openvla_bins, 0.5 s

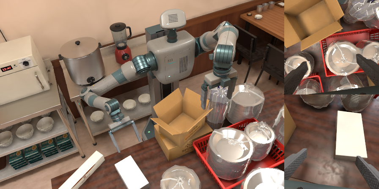R -78 302 1378, 38 92 12, -87 40 -28, 128. L 343 30 1064, 11 72 69, 92 -33 21, 128. Camera 1272, -11 -72 -69

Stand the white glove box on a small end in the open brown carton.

108 179 113 128 123 123 255 128 128 128 128 128 128 255
